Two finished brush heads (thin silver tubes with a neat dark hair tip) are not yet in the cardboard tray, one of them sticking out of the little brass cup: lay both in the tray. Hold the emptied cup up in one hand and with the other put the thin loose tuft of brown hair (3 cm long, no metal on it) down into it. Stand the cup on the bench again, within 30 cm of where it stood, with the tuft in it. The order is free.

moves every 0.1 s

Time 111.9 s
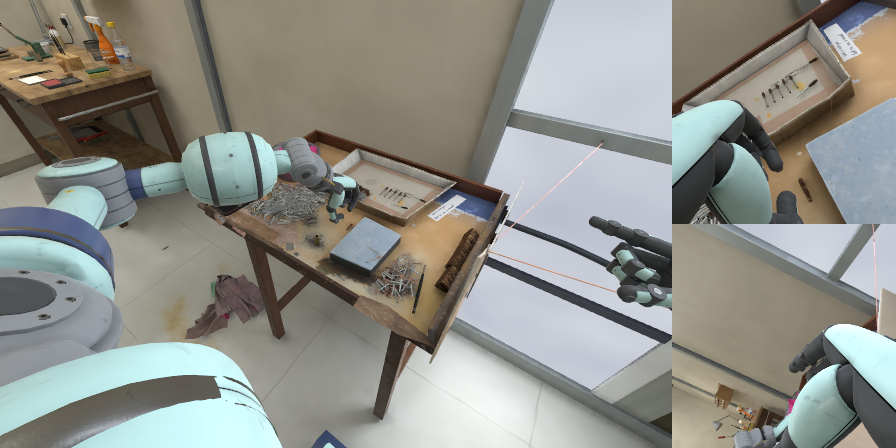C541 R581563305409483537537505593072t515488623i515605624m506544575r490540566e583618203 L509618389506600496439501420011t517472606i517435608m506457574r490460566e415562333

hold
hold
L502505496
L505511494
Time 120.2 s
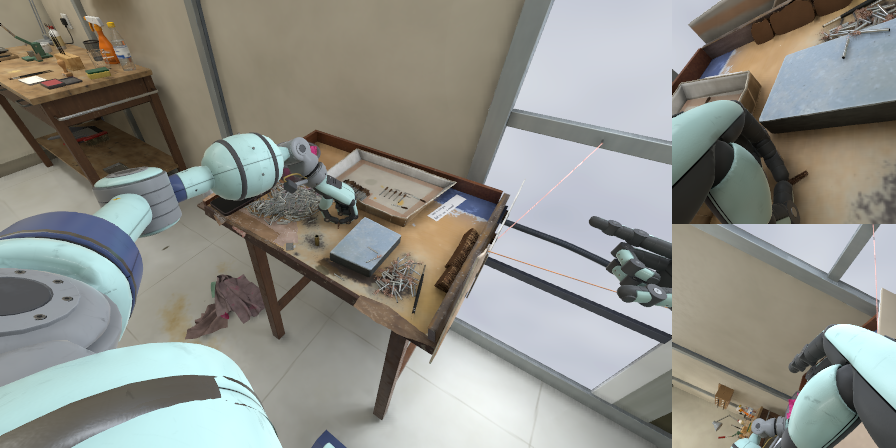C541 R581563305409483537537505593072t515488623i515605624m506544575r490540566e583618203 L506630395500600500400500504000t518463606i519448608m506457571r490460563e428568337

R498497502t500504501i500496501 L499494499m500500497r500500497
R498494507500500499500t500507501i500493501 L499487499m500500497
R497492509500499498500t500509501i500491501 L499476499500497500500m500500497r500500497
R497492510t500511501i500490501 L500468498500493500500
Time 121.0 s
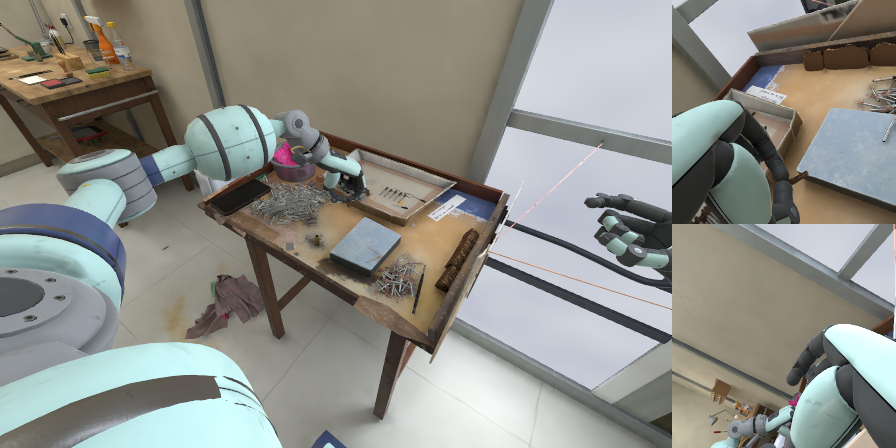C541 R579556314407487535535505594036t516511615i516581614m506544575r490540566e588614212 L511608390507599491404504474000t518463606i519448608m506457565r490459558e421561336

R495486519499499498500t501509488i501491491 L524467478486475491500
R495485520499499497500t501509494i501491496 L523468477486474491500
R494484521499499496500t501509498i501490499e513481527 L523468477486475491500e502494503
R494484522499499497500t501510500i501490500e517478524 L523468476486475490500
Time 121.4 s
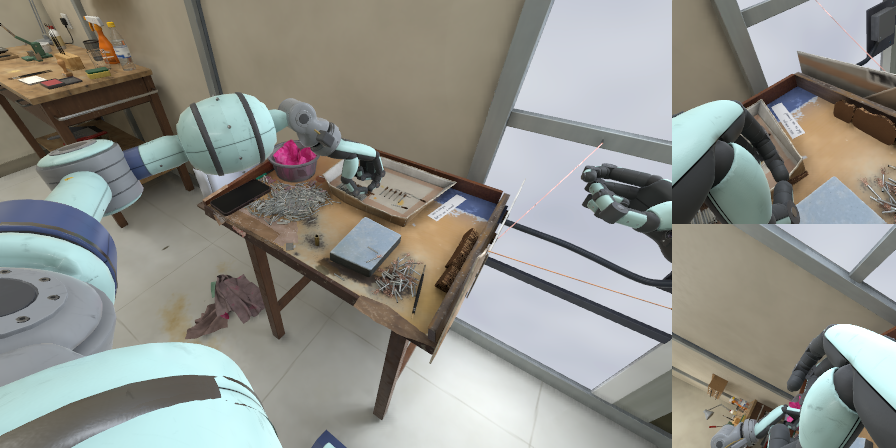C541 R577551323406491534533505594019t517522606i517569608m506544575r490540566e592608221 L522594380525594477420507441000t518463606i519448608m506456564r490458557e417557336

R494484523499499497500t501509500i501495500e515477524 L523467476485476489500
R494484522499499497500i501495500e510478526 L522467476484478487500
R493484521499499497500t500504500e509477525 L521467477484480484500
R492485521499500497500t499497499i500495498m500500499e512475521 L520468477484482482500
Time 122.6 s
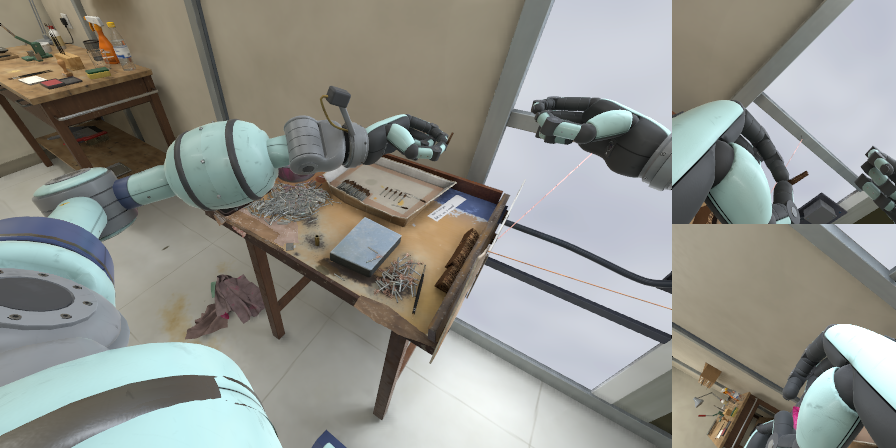C541 R566539345405500531531505595006t517532606i518561608m506543574r490540567e603586238 L548554354593513465465499406000t518463606i519448608m506456564r490458557e414565331

R492499502e499496505 L519475482491496482500
R492498501 L521475484494497489500
R493499500 L520478488498498496500
L516483491500499501500
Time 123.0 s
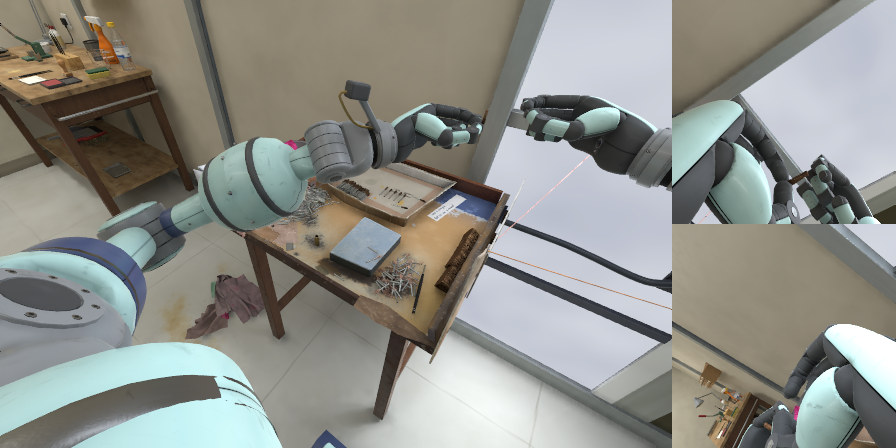C541 R564538346405500531531505595007t517531607i518562608m506543575r490540567e603586239 L556544348595498469469496405000t518463606i519448608m506456564r490458557e427581331

R498499499 L509491494501500502500
hold
hold
hold
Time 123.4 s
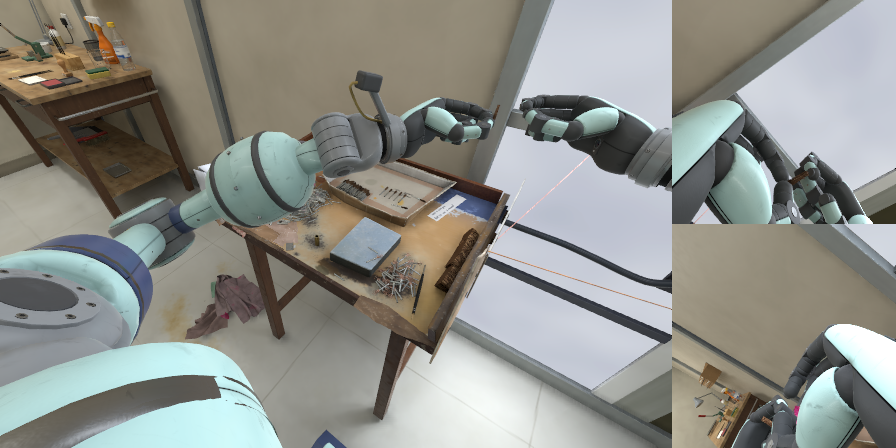C541 R564538346405500531531505595007t517531607i518562608m506543575r490540567e603586239 L558543348595500469469496405000t518463606i519448608m506456564r490458557e430580332

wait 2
R499499498
R498498497
L500500499
hold
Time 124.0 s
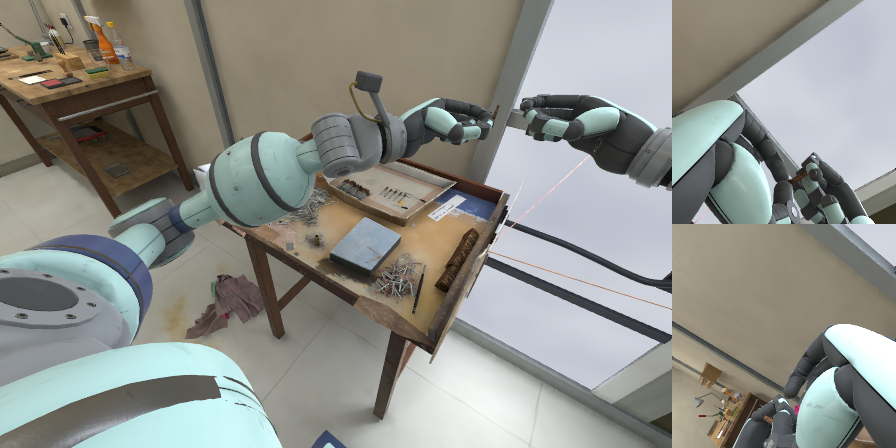C541 R563538346405500531531505595007t517531607i518562608m506543575r490540567e603586239 L558543348595500469469496405000t518463606i519448608m506456564r490458557e430580332

hold
hold
R495500501499500502500
R490502503498500503500e499496505
R485503504497500504500e501493505
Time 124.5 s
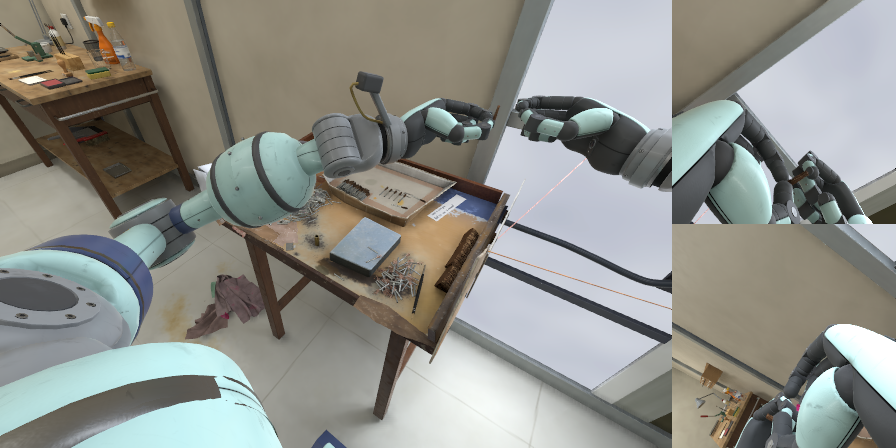C541 R562539347405498531530507595007t517531607i518562608m506543575r490540567e603585239 L558543348595500469469496405000t518463606i519448608m506456564r490458557e430580332

R485501505498500503500e498495507
R486500504499500502500 L499499498
R488499502
hold
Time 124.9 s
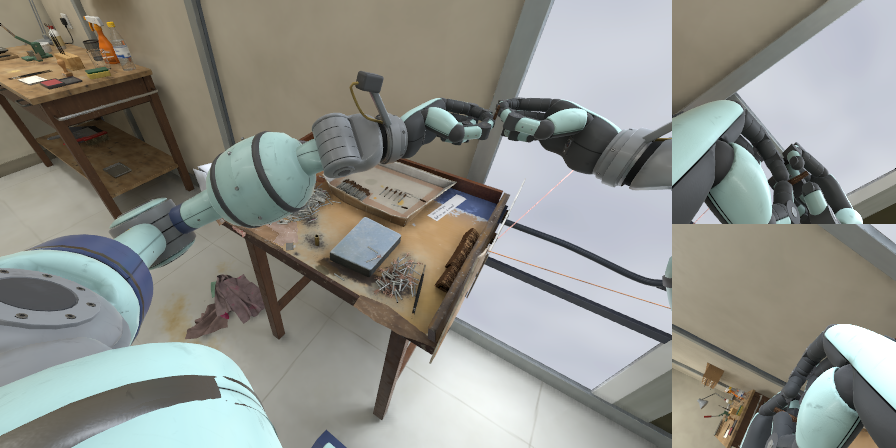C541 R557539349405495531530510595007t517531607i518562608m506543575r490540567e603584241 L558543348595500469469496405000t518463606i519448608m506456564r490458557e430580332

hold
R499499498
hold
Rt500502500i500498500
Rt500505500i501495500
hold
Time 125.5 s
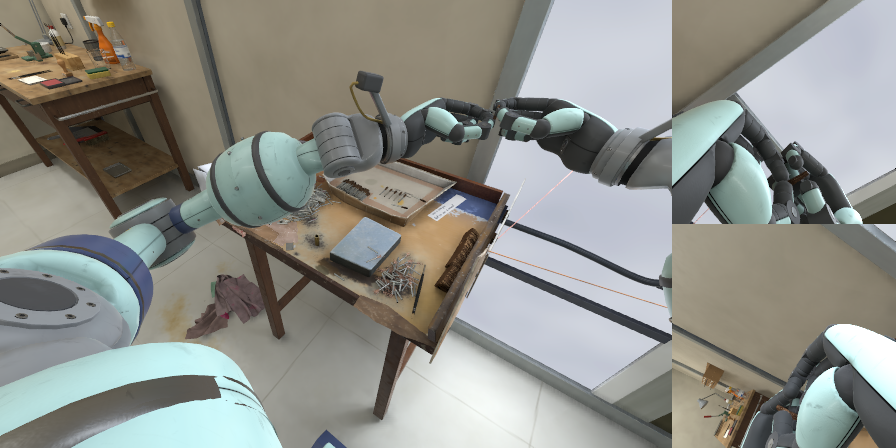C541 R556539349405495531530510595004t517533607i518561608m506543575r490540567e603584241 L558543348595500469469496405000t518463606i519448608m506456564r490458557e430580332

Ri501495500
Ri500495500
Rt500501500i500495500
Rt500502500i500495500
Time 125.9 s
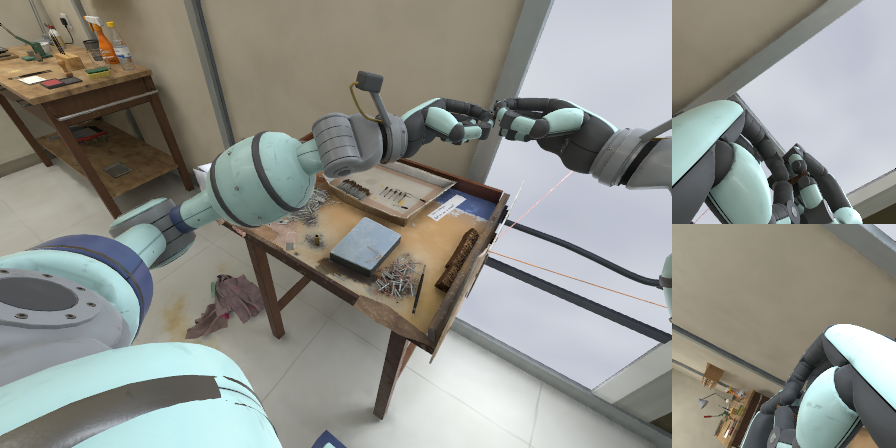C541 R556539349405495531530510595000t517536607i519555608m506543575r490540567e603584241 L558543348595500469469496405000t518463606i519448608m506456564r490458557e430580332

Rt500503499
Rt500504499 Lt500496498i501505497
Rt500500499i500499499
Rt501501499i501497498m500500499r500500499
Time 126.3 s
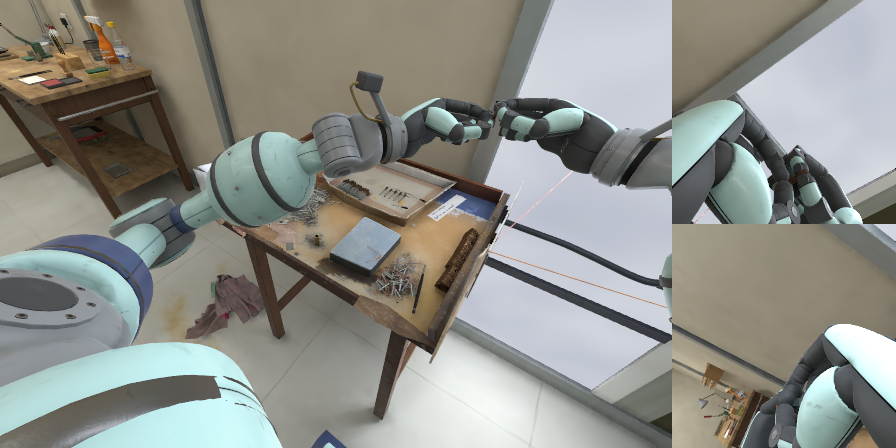C541 R556539349405495531530510595000t517538607i519552608m506543574r490540567e603584241 L558543348595500469469496405000t518463607i519448608m506456564r490458557e430580332

Rt501503498i501495497m500500497r500500497
Ri501496498
Rt500504498m500500497r500500497 Lt499497498i500503498
Rm500500497r500500497 Lt500499499i500501499
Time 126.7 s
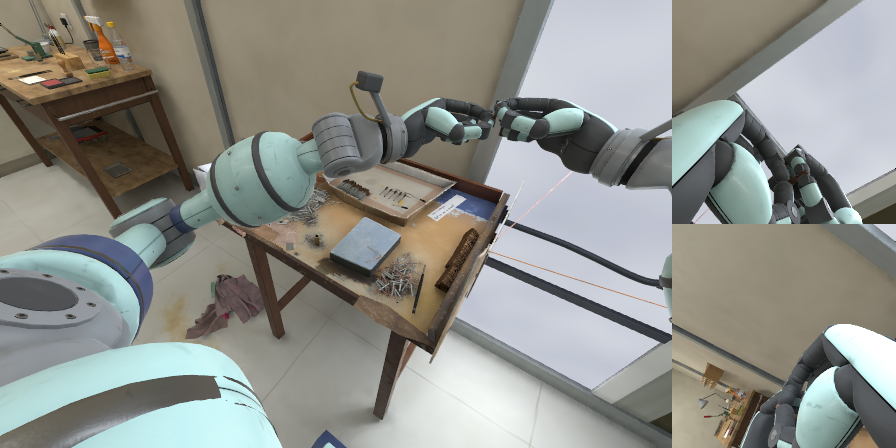C541 R556539349405495531530510595000t518538606i519551608m506543572r490540564e603584241 L558543348595500469469496405000t518463607i520448608m506456564r490458557e430580332

Rm500500497r500500497 Lt500501500i500499500
Rm500500497r500500497
Lt500501500i500498500
Rm500500497r500501497 Lt500504500i499494500m500501504r500501503
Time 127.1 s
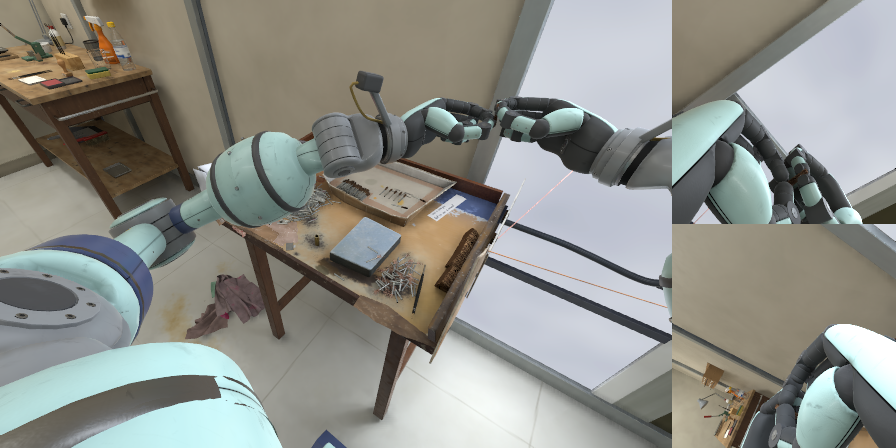C541 R556539349405495531530510595000t517538606i520551608m506543568r490540560e603584241 L558543348595500469469496405000t518464607i519447607m506456564r490458557e430580332

Lt500507501i499491500m500500506r500501505
Lt500510500i499489500m500500506r500502506
Rm500501498r500501499 Lt500506500i499492500m500500505r500501505
Lm500500504
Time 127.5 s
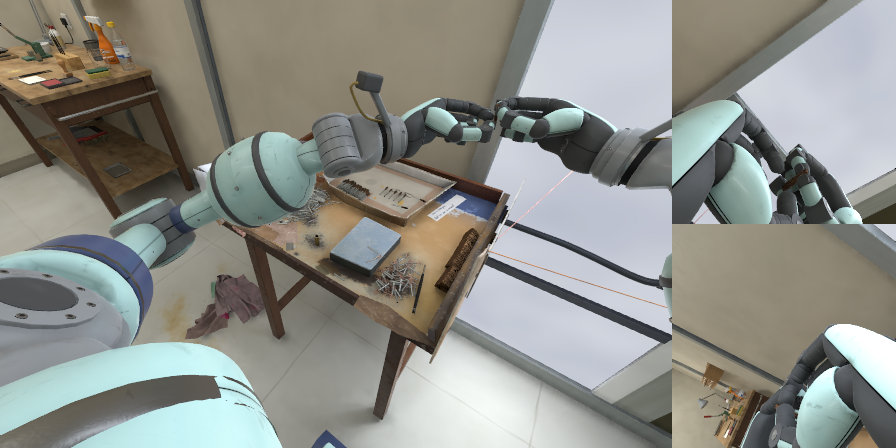C541 R556539349405495531530510595000t517538606i520551608m506544565r490542558e603584241 L558543348595500469469496405012t517473607i518436607m506456571r490460564e430580332

L498499499t500499500r500500502
L491500501t500499500m500500502
L483502504
L473506507
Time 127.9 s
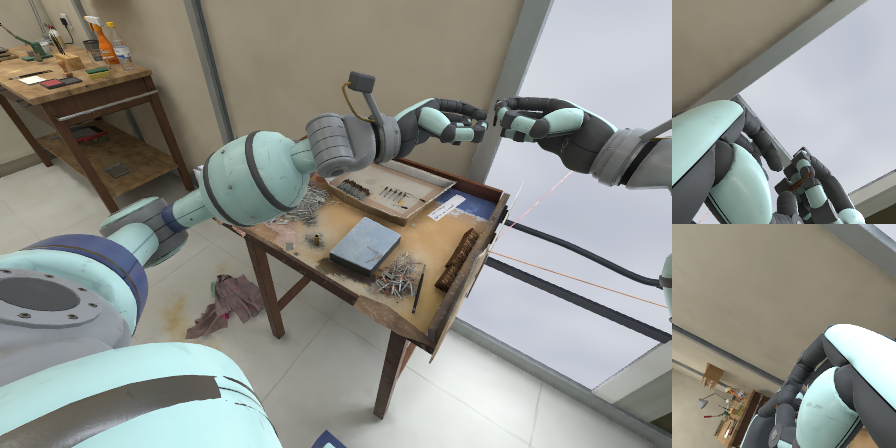C541 R556539349405495531530510595000t517538606i520551608m506545564r490542557e602584241 L555543349595500469469496405012t517472607i518434607m506456574r490460566e426579332

L466512510500500501500
L461522513502501505500
L460528514505503508500
L467525512505503507500
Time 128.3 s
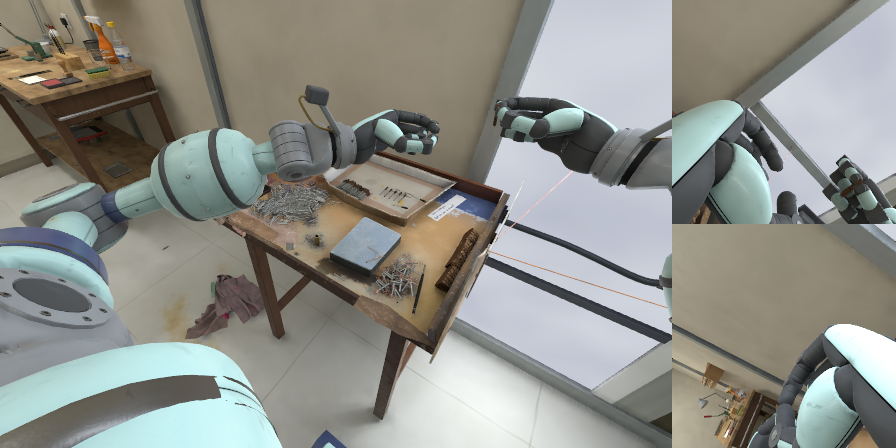C541 R556539349405495531530510595000t517538606i520551608m506545564r490542557e603584241 L542550353594505467468497405012t517472607i518434607m506456574r490460566e408567327

L478517508503503506500
L485513503502503505500
L487512503503502505500
L487512503503502505500
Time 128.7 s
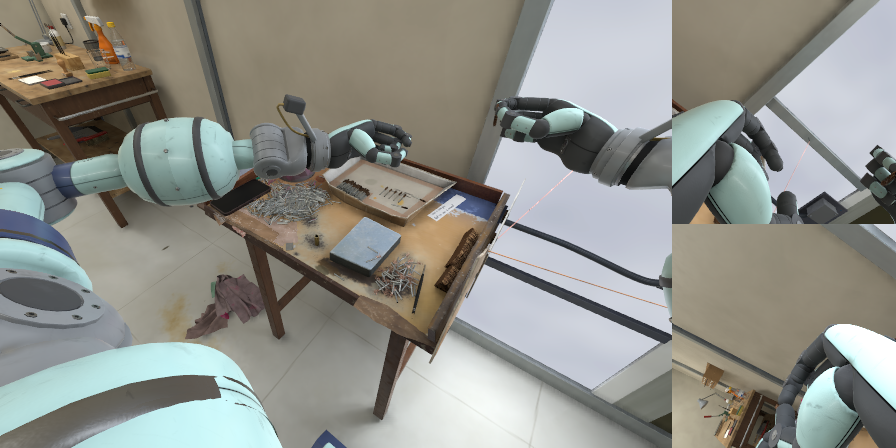C541 R556539349405495531530510595000t517538606i520551608m506545564r490542557e602584241 L533559358592516463463499407012t517472607i518434607m506456574r490460566e400554325

L487511503503502504500
L487511504503501504500
L488513504503501505500
L489512504502502505500
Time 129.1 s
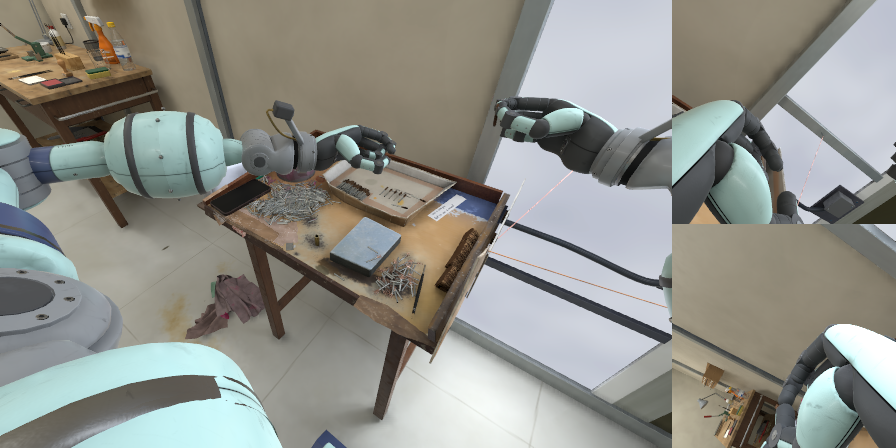C541 R556539349405495531530510595000t517538606i520551608m506545564r490542557e603584241 L528563361590522463462500408012t517472607i518434607m506456574r490460566e397547323

L489511504502502505500
L487511504503502504500
L486511505503502504500
L485511504503502505500
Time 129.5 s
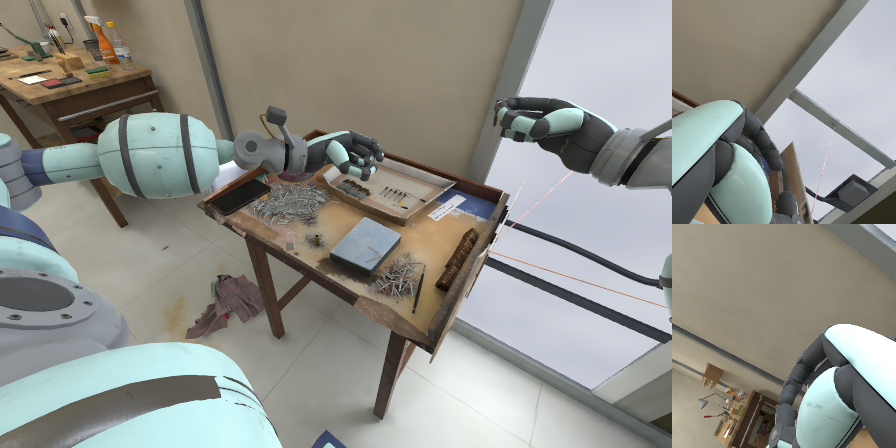C541 R556539349405495531530510595000t517538606i520551608m506545564r490542557e603584241 L523569363587530461459501409012t517472607i518434607m506456574r490460566e396547322

L483513505503502505500
L473523511505504509500
L461534517507506513500
L454540520509507515500
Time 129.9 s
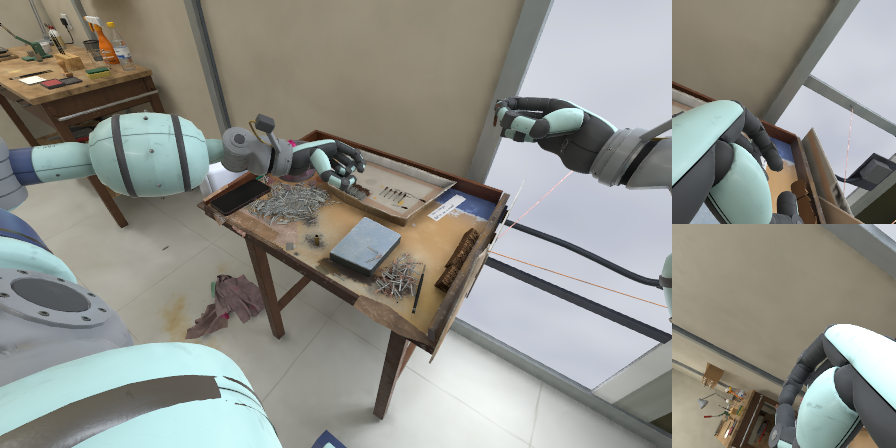C541 R556539349405495531530510595000t517538606i520551608m506545564r490542557e602584241 L513579368580544460454501411012t517472607i518434607m506456574r490460566e393545320

L454542519510507516500
L455542519510507516500
L456542519509507516500
L461544517508507515500
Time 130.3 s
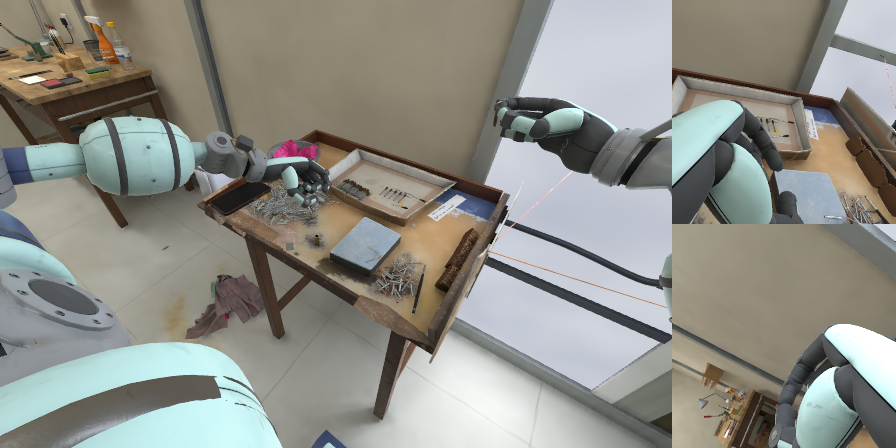C541 R556539349405495531530510595000t517538606i520551608m506545564r490542557e603584241 L494598377564566460445502416012t517472607i518434607m506456574r490460566e393545319

L467545513508506513500
L479543506506504509500
L490539500504502506500
L498531497
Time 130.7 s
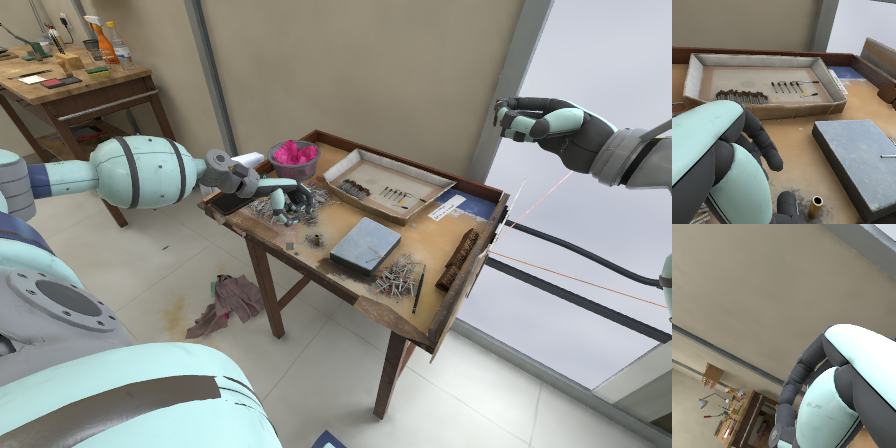C541 R556539349405495531530510595000t517538606i520551608m506545564r490542557e603584241 L485614382552577462440500420012t517472607i518434607m506456574r490460566e395552320

L501523496
L501512496
hold
Rt501504498 L498499498
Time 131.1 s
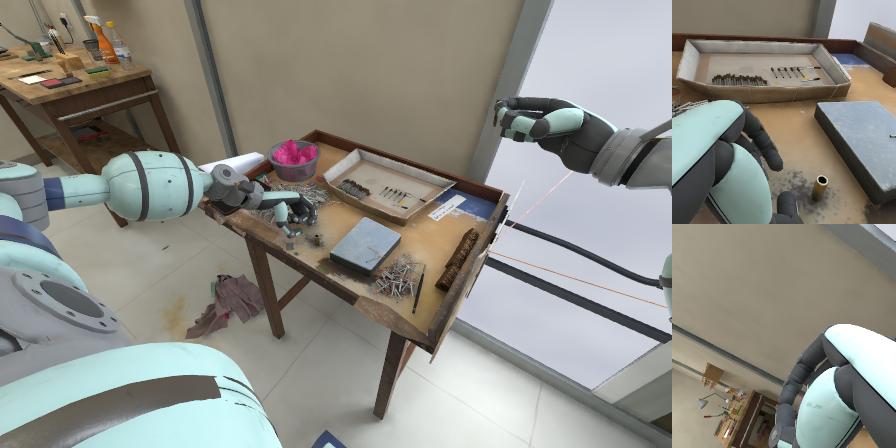C541 R556539349405495531530510595000t517538606i520551608m506545564r490542557e603584241 L486623381550578463440500420012t517472607i518434607m506456574r490460566e396555320

hold
L499500498
L503502495
L508505491
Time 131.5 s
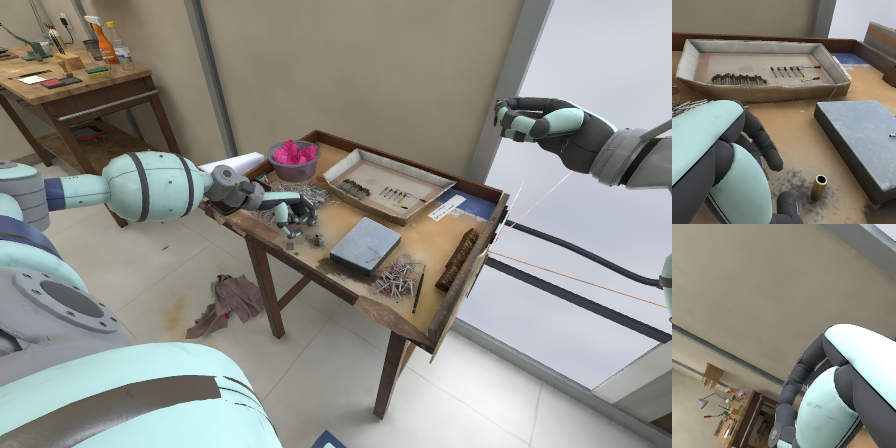C541 R556539349405495531530510595000t518538606i520551608m506545564r490542557e603584241 L487623380550578463440500420012t517472607i518434607m506456574r490460566e396556320

L511507488500501500500
L513507487
L511505489
L508503491
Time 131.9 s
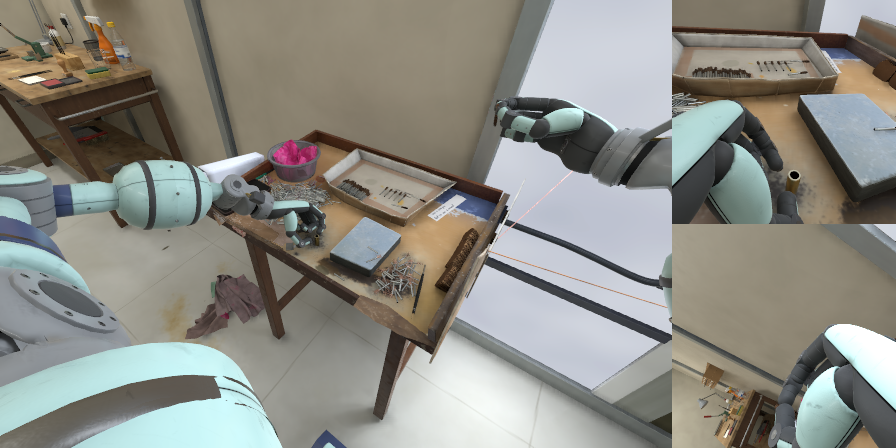C541 R556539349405495531530510595000t518538606i520551608m506545564r490542557e603584241 L492626376550578462439500420012t517472607i518434607m506456574r490460566e397558321

L504501494
hold
hold
hold
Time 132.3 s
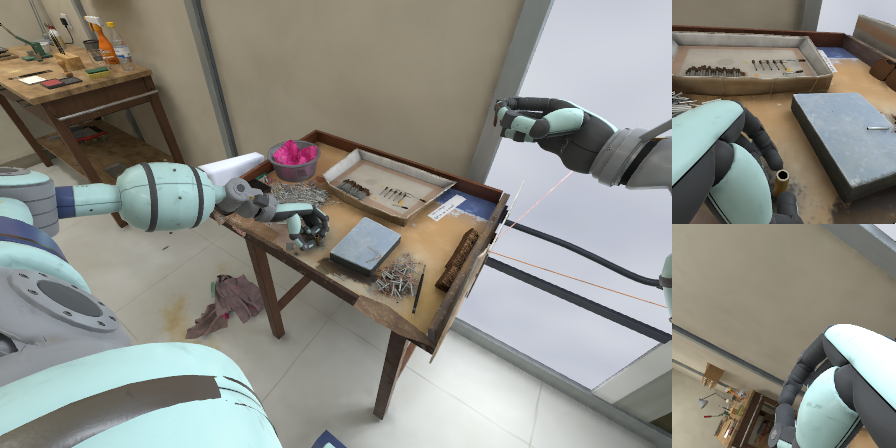C541 R556539349405495531530510595000t518538606i520551608m506545564r490542557e603584241 L493627375550578462440500420012t517472607i518434607m506456574r490460566e397558321

hold
hold
hold
L497500498
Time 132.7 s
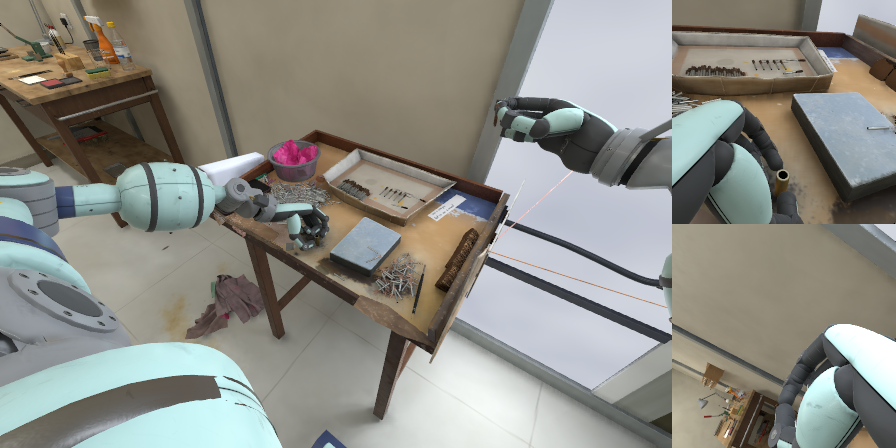C541 R556539349405495531530510595000t518538606i520551608m506545564r490542557e603584241 L493627375550578462439500420012t517472607i518434607m506456574r490460566e397558321

hold
L498499499
hold
Lt500499500i500501500
Lt500495500i500505501
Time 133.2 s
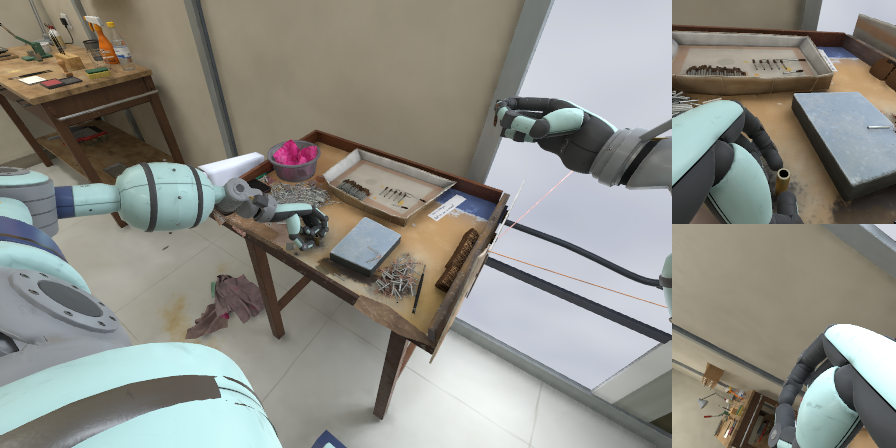C541 R556539349405495531530510595000t518538606i520551608m506545564r490542557e603584241 L493627375550578462439500420012t517472607i518434607m506456574r490460566e397558321

hold
Li500505500
Li501506500
Lt500499500i501506500
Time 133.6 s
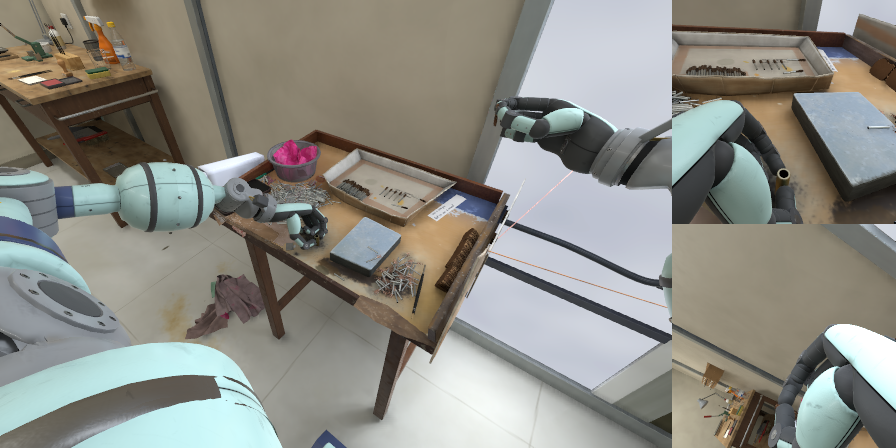C541 R556539349405495531530510595000t518538606i520551608m506545564r490542557e603584241 L493627375550578462439500420004t517467607i518440608m506456574r490460566e397558321

Lt500498500i501506500
Lt500497499
Lt500499498i500502498m500500499
Lt501498498i501504497m500500497r500500497
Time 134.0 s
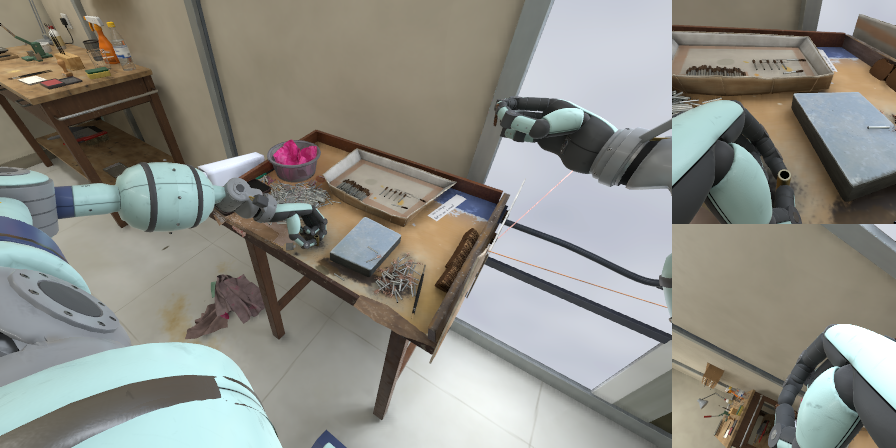C541 R556539349405495531530510595000t518538606i520551608m506545564r490542557e603584241 L493627375550578462439500420001t517466607i519444609m506456574r490460566e397558321

hold
Lt501496499i501504498m500500497r500500497
Lm500500497r500500497
Lm500500497
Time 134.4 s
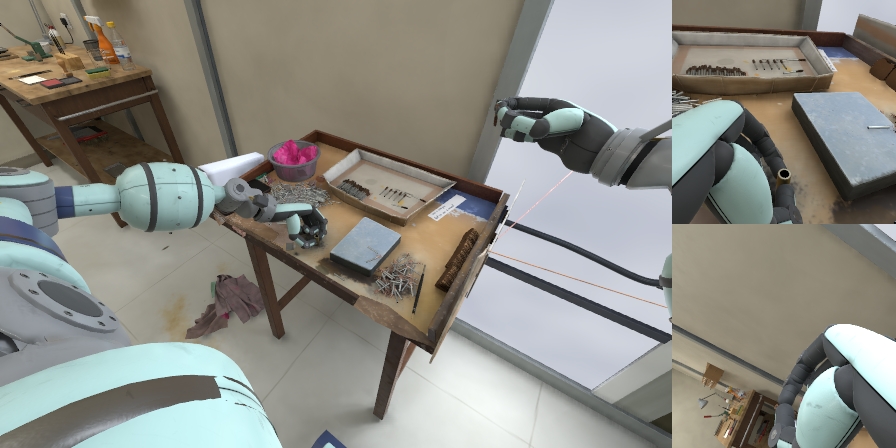C541 R556539349405495531530510595000t518538606i520551608m506545564r490542557e603584241 L493627375550578462439500420001t518466606i519444608m506456570r490460562e397558321

Lt500497498m500500497r500500497
hold
L498493499m500500497r500499498
Rt501503498i500496497 L498486499
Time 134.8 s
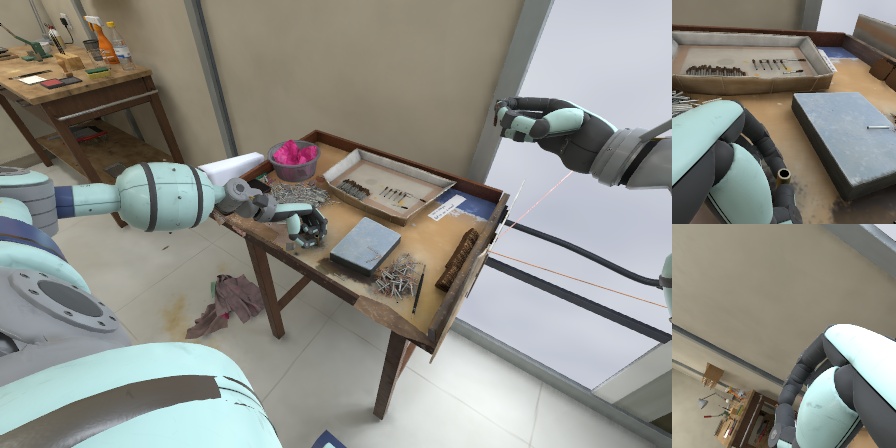C541 R556539349405495531530510595000t518538606i520551608m506545564r490542557e603584241 L493626375550578462439500420001t518466606i519444608m507456567r490460559e397558321

L498477499
L500470498m500499499r500499499
L507463496500499500500
L516459491500498499500
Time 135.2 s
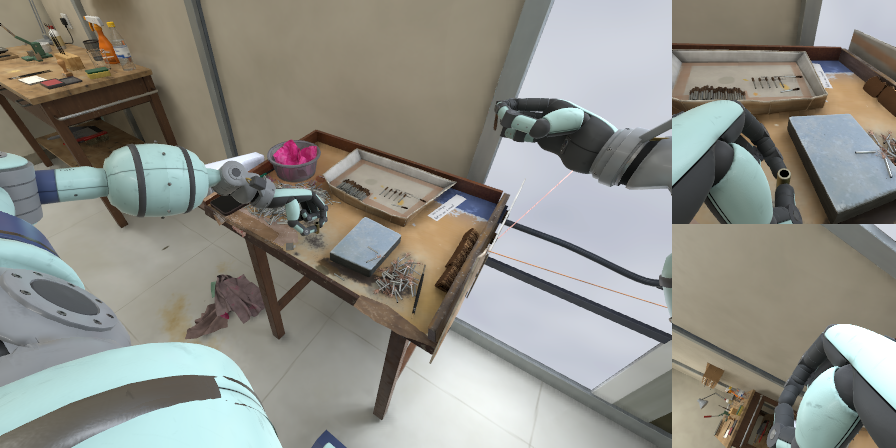C541 R556539349405495531530510595000t519538606i519551608m506544564r490542557e603584241 L494615374550578462440500420001t518466606i519444608m507455565r490458558e395551321

L529459486500497499500
L538461483501497499500
L543462481501496499500
L543462481501495499500
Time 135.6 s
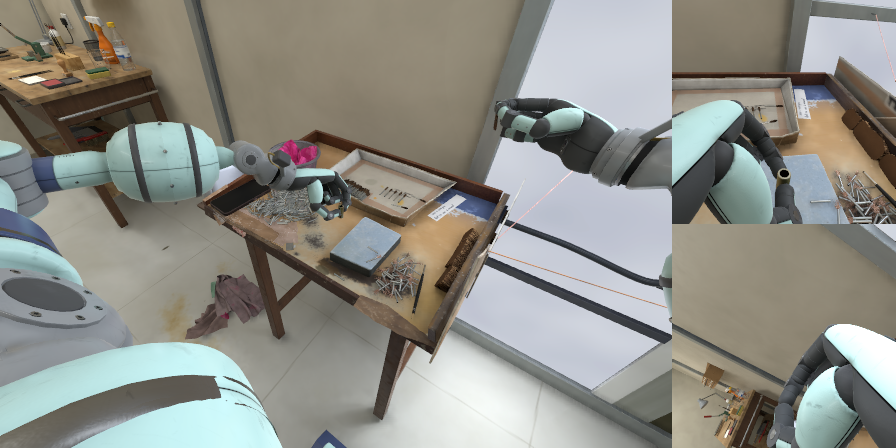C541 R556539349405495531530510595000t519538606i519551608m506544564r490542557e603584241 L509598368552578465443501418001t518466606i519444608m507455565r490458558e397550323

L544462481501495499500
L544462481501496499500e536522524
L544463481501496499500
L544462481501495499500
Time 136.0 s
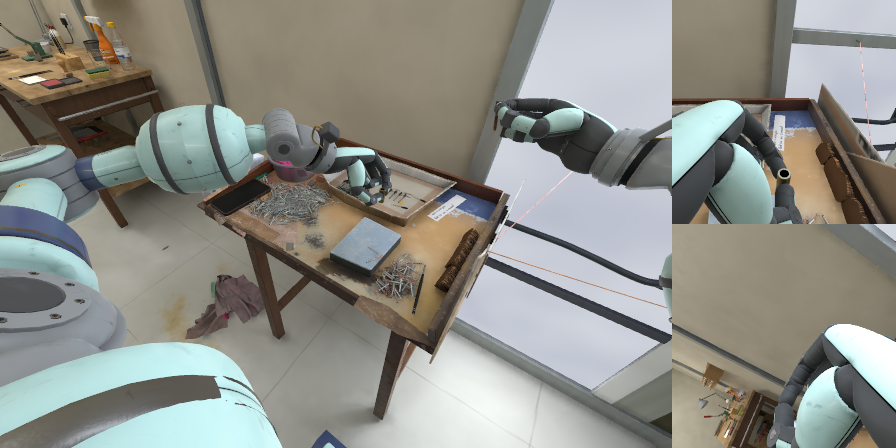C541 R556539349405495531530510595000t519538606i519551608m506544564r490542557e603584241 L528583360555578470448503414001t518466606i519444608m507455565r490458558e407556330

L544463481500495500500
L544462481500496500500
L541463482501497499500
L536465483501497499500
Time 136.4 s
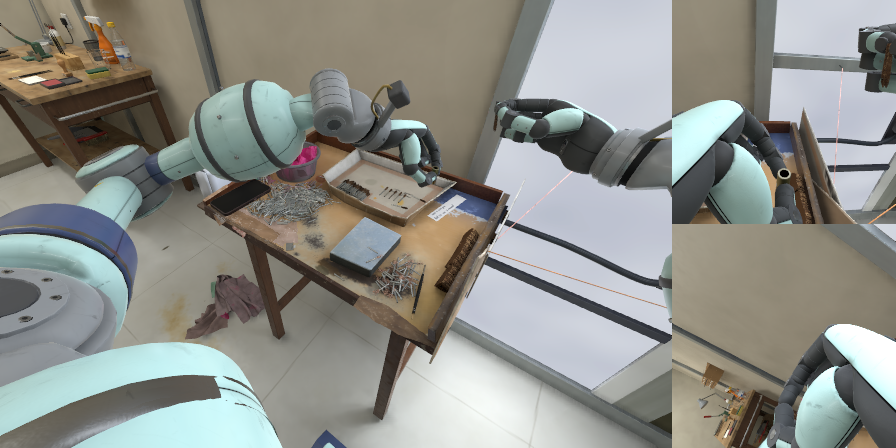C541 R556539349405495531530510595000t519538606i519551608m506544564r490542557e602584241 L546567353557578474454504411001t518466606i519444608m507455565r490458558e428561339

L528469486
L522473489500498500500e539492511
L516478492
L511483494
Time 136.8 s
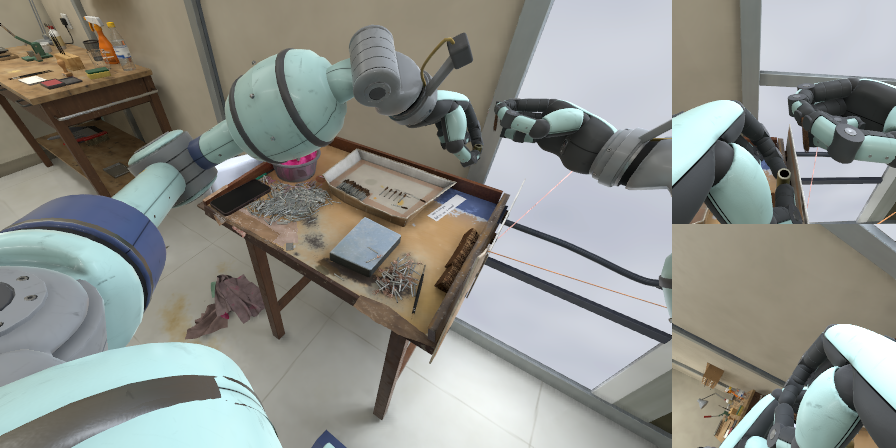C541 R556539349405495531530510595000t519538606i519551608m506544564r490542557e602584241 L557556349558578476457504410001t518466606i519444608m507455565r490458558e443558344

L505491496
L501496498
hold
hold
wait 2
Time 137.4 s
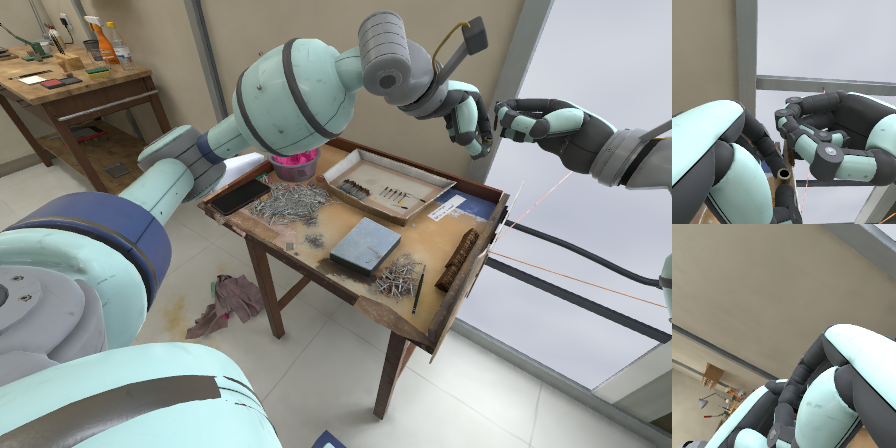C541 R556539349405495531530510595000t519538606i519551608m506544564r490542557e603584241 L558554348558577475456504410001t518466606i519444608m507455565r490458558e445557344

hold
L500499499
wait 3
R498499499502500501500 L499499498
R499500499505500503500e497503501
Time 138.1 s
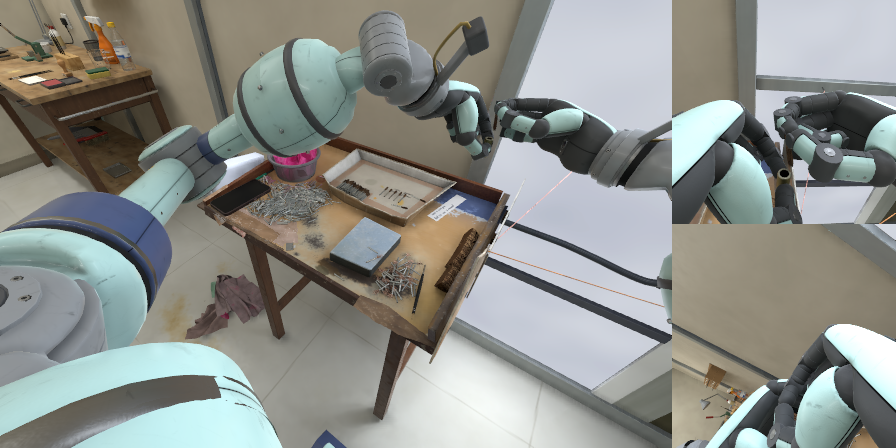C541 R556539349405494530530508595000t519538606i519551608m506544564r490542557e602585241 L558554348558577475456504410001t518466606i519444608m507455565r490458558e445557344

R499502499507500505500e497505499
R501502499509501505500e495507499
R500501499510500505500e490509502
R499501499509500504500
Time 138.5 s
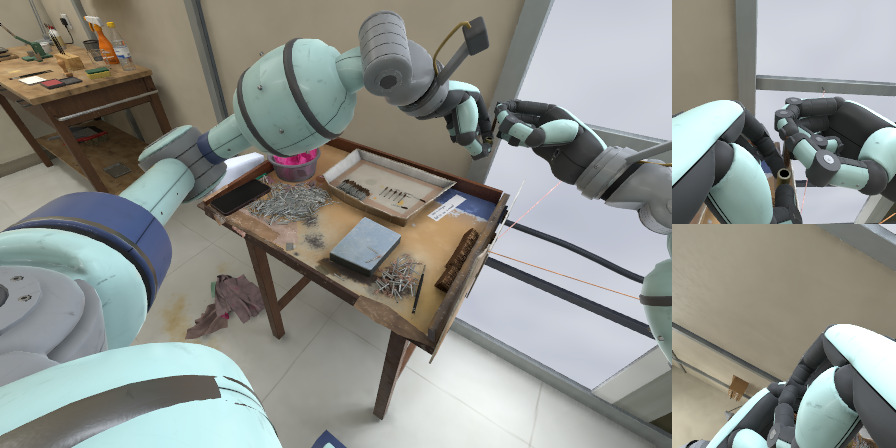C541 R557540349406483529530498596000t519538606i519551608m506544564r490542557e602588239 L558554348558577475456504410001t518466606i519444608m507455565r490458558e445557344

R498502499506500503500
R499503499504500502500
R499502499
R499500498
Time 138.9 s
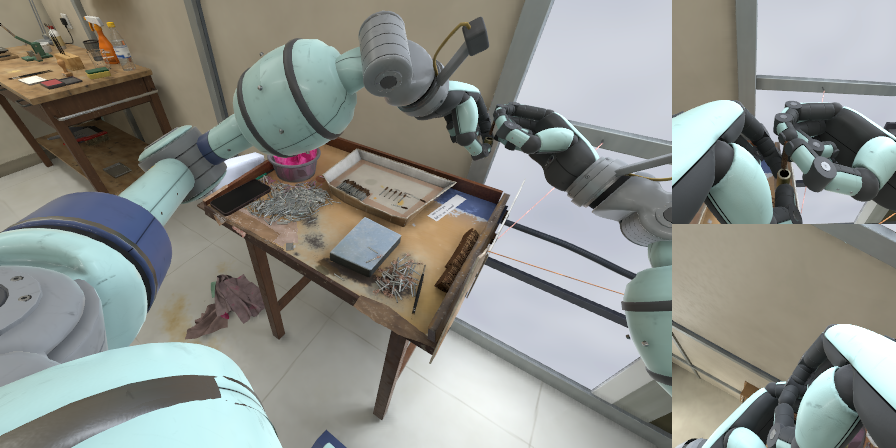C541 R557541349406479528530494595000t519538606i519551608m506544564r490542557e598592239 L558554348558577475456504410001t518466606i519444608m507455565r490458558e445557344

hold
hold
Rt499504499
hold
hold
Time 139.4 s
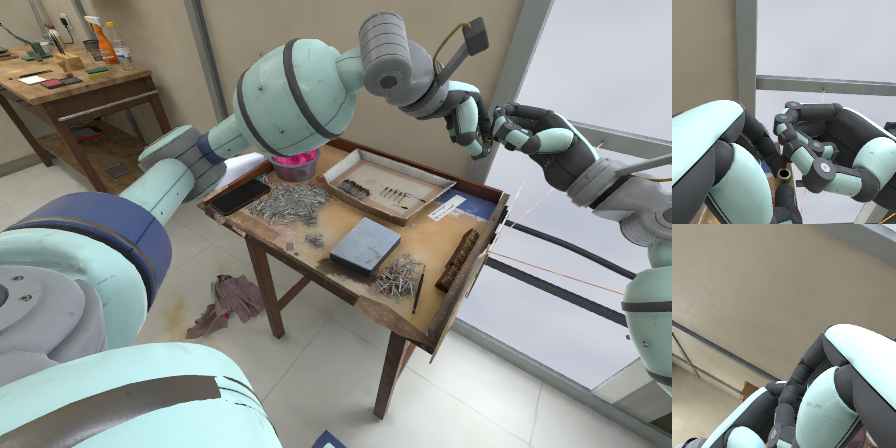C541 R557541349406479528530494595000t518538606i519551608m506544564r490542557e598592239 L558554348558577475456504410001t518466606i519444608m507455565r490458558e445557344

R499499498
R499501498
R499503498
R499505499
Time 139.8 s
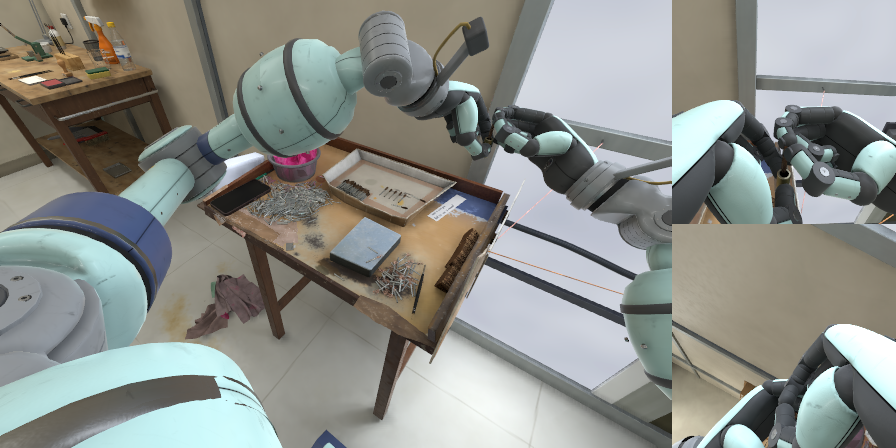C541 R557542349406479528530494595000t518538606i519551608m506544564r490542557e597592238 L558554348558577475456504410001t518466606i519444608m507455565r490458558e445557344

R499505499
R499506498 Lt500497499i501505497
R499506498
R499504498
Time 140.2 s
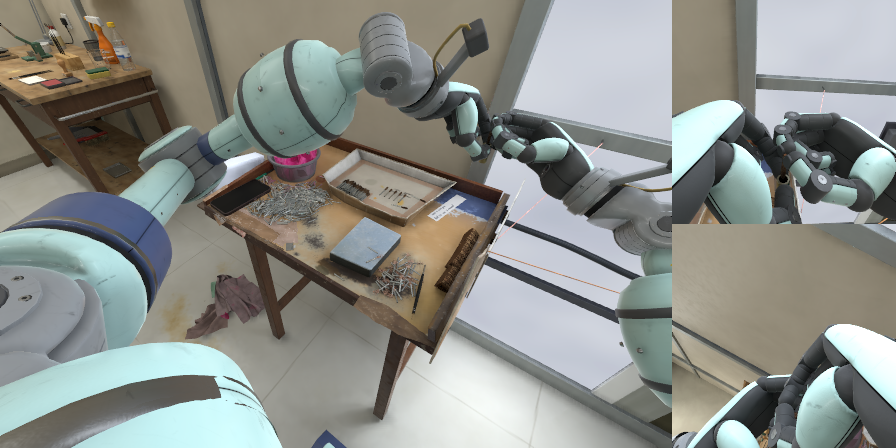C541 R557545349406479528530494595000t518538606i519551608m506544564r490542557e596594238 L558554348558577475456504410001t517466607i519444608m507455565r490458558e445557344

R499502499
R499501499
hold
hold
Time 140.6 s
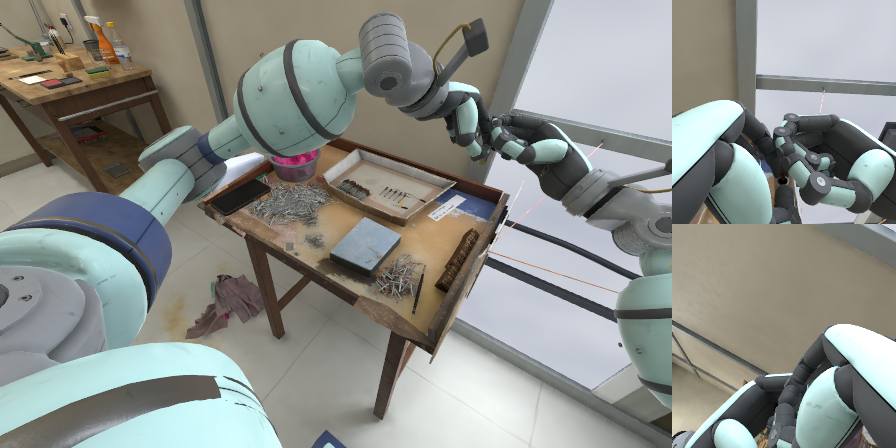C541 R557545349406479528530494595000t518538606i519551608m506544564r490542557e596594238 L558554348558577475456504410001t517466607i520444608m507455565r490458558e445557344

L498504499
L496511500
L489519503
L481523506500501500500
